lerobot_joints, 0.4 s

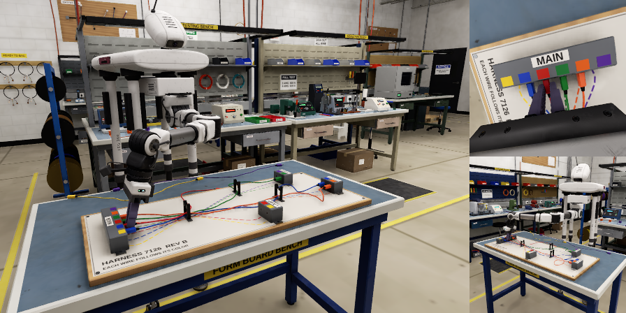R joints 10 89 87 62 85 79 33, 720 -486 54, -6 -26 -97, -97 25 -1, 11. Torso joints 613. Base. Camera 1489 -804 437, -71 66 -25, 68 73 -1
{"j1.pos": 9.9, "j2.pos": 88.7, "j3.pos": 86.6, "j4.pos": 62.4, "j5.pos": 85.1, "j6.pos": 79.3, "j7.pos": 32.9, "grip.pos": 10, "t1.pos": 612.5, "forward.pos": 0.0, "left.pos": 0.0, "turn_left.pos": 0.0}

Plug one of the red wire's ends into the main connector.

{"j1.pos": 9.9, "j2.pos": 88.6, "j3.pos": 86.6, "j4.pos": 62.3, "j5.pos": 85.1, "j6.pos": 79.3, "j7.pos": 32.9, "grip.pos": 21, "t1.pos": 612.6, "forward.pos": 0.0, "left.pos": 0.2, "turn_left.pos": 0.0}
